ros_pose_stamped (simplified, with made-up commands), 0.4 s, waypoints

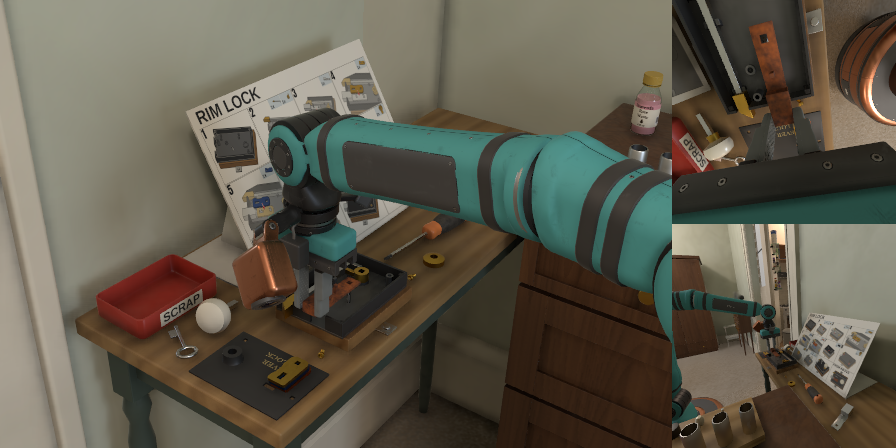R 660 155 74, 0 0 -100, -87 -50 0, 23. Base. Camera -200 497 725, 79 -35 -50, -40 -92 1
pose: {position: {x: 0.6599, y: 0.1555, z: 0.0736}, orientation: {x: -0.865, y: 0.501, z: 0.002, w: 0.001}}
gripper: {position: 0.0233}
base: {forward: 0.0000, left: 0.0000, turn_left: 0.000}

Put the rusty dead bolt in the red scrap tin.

pose: {position: {x: 0.6609, y: 0.2009, z: 0.1066}, orientation: {x: -0.866, y: 0.500, z: 0.002, w: 0.000}}
gripper: {position: 0.0001}
base: {forward: 0.0000, left: -0.0002, turn_left: 0.000}
